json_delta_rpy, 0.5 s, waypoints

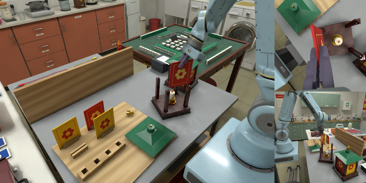R 429 -53 284, 21 45 -87, 91 -41 1, 2. Base. Camera 32 543 665, 60 -53 -60, -67 -74 -2

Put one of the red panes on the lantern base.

{"arm": {"position": {"x": 0.2, "y": 1.4, "z": -10.6}, "grip": 0.00}, "base": {"forward": 0.0, "left": 0.3, "turn_left": 0.0}}
